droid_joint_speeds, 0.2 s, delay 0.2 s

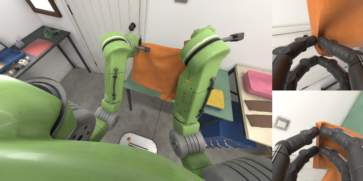R joints -29 -25 95 83 104 113 -53, 532 -122 1312, 90 -22 -37, -43 -46 -77, 0, tips 18 -4 148, 18 11 147, -18 8 147, -18 -6 147. L joints -9 -23 76 103 33 -121 45, 531 162 1227, 85 1 -52, -52 0 -85, 0, tips 18 7 147, 18 -8 148, -18 -3 146, -18 6 146. Torso joints 735. Base. Camera 85 20 1564, 47 15 -87, 30 -95 0

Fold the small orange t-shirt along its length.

[-0.01, -0.01, 0.00, 0.01, -0.01, 0.00, 0.00, 1.00, 0.000, 0.000, 0.000, 0.000, 0.000, 0.000, 0.000, 0.000, 0.000, 0.000, 0.000, 0.000, 0.00, -0.01, 0.00, 0.01, 0.00, 0.00, 0.00, 1.00, 0.000, 0.000, 0.000, 0.000, 0.000, 0.000, 0.000, 0.000, 0.000, 0.000, 0.000, 0.000, 0.000, 0.002, 0.000, 0.00]
